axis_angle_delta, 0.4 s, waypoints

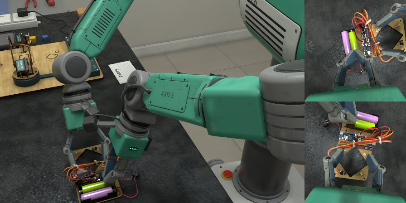R 570 149 777, -6 50 -87, 99 13 1, 65. L 533 225 796, 42 6 -91, 13 -99 0, 0. Base. Camera 550 752 1371, -17 -79 -59, -98 21 0

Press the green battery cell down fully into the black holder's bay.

right position: -0.2 0.0 -1.4; rotation: -0.78 0.58 0.22 0.6; gripper: 6.3
left position: 0.9 0.2 -0.7; rotation: -0.86 -0.35 -0.36 0.1
base: 0.0 0.0 0.0
